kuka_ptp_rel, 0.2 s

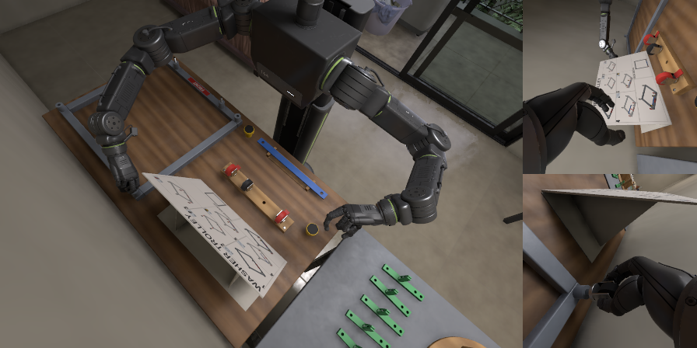R joints 76 31 -85 63 108 -46 -77, 665 -121 896, 40 -1 -92, 4 100 1, 22, tips 13 21 104, 20 56 105, 5 56 105, -8 35 47, -18 36 42. L joints 129 129 -114 121 117 -59 -86, 361 428 1021, 65 0 -76, -36 88 -31, 43, tips 13 -12 104, 20 -67 105, 5 -67 105, -8 -34 55, -18 -33 51. Torso joints 709. Base. Camera 661 368 1671, -38 -26 -89, -69 72 8

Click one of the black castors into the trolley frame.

R: PTP_REL {A1 -0.07, A2 -0.03, A3 0.04, A4 -0.03, A5 -0.04, A6 0.02, A7 -0.03}
R: GRIP(7.3)
R: SET_thumb({thumb_x 0.1, thumb_y 1.0, thumb_z -0.5})
R: SET_index({index_x 0.1, index_y -1.0, index_z -0.6})
R: SET_ring({ring_x -0.9, ring_y 1.3, ring_z -0.2})
L: GRIP(43.1)
